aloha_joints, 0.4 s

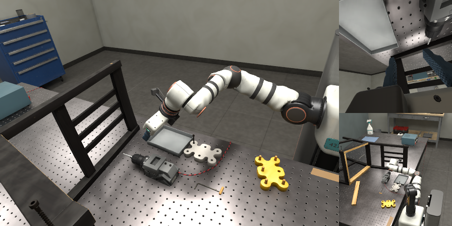R joints 1 111 88 78 -93 -89, 346 -609 107, -4 -55 -83, 100 -6 0, 63. Torso joints 517. Camera 876 -182 627, -68 -47 -56, -51 86 -10
[0.021, 1.945, 1.542, 1.354, -1.620, -1.558, 0.66, 0.517]

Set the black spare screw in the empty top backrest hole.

[0.116, 1.962, 1.410, 1.150, -1.629, -1.774, 0.85, 0.517]
